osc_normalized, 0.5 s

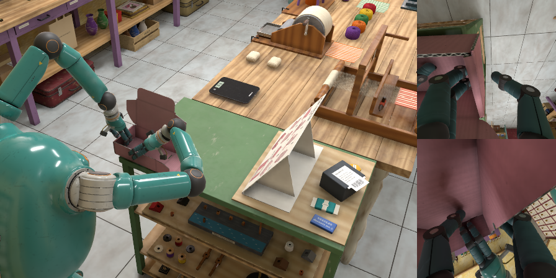R 443 2 888, -36 66 -66, -92 -13 37, 42, tips 0 -48 149, 12 9 146, -12 14 147. L 490 117 879, 22 1 -97, 2 100 1, 22, tips 0 17 142, 12 -24 145, -12 -21 147. Base. Camera -493 -967 2057, 65 42 -63, 56 -83 2

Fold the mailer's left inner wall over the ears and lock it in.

[0.000, 0.000, 0.000, 0.000, 0.000, 0.000, 0.32, 0.000, 0.000, 0.000, 0.000, 0.000, 0.000, 0.000, 0.000, 0.000, 0.000, 0.000, 0.000, 0.000, 0.000, 0.000, 1.00, 0.000, -0.056, -0.016, 0.000, 0.057, -0.013, 0.000, 0.059, -0.016, 0.000, 0.000, 0.000]
